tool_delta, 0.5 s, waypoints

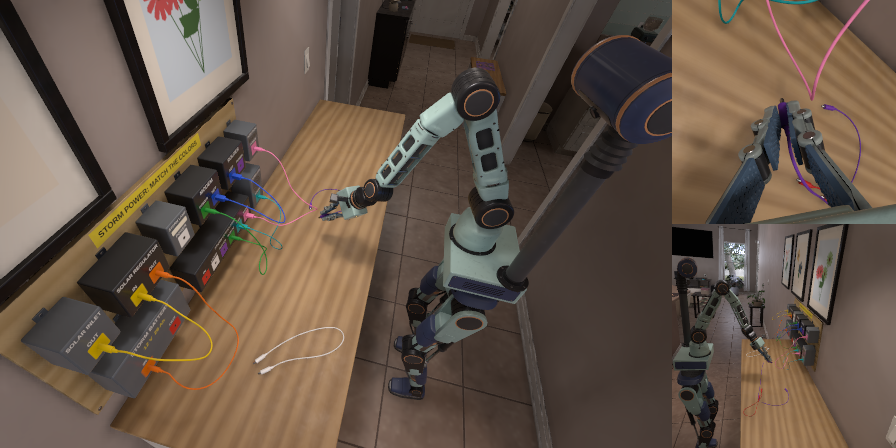R 22 833 860, -51 76 39, -32 -59 74, 10. Base. Camera 992, 5 71 70, 100 -7 0

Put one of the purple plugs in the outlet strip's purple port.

R637430501446499487490
